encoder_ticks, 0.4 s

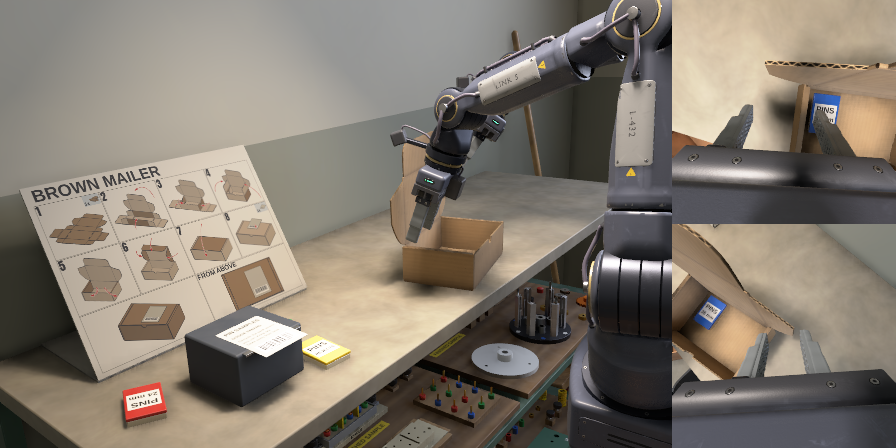R joints -21 14 -26 90 18 55 -63, 530 -196 1034, 39 43 -81, 74 -67 0, 36. L joints -80 36 -69 104 6 50 25, 453 88 969, 32 7 -94, 22 -98 1, 70. Torso joints 422. Base. Camera -99 1005 1297, 61 -74 -28, -78 -62 -5
1812,2210,1751,3073,2258,2675,1328,36,1135,2453,1265,3229,2121,2616,2332,70,422,0,0,2048

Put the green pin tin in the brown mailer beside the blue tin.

1811,2210,1751,3072,2257,2676,1330,36,1242,2385,1232,3262,2097,2596,2228,70,422,0,0,2048
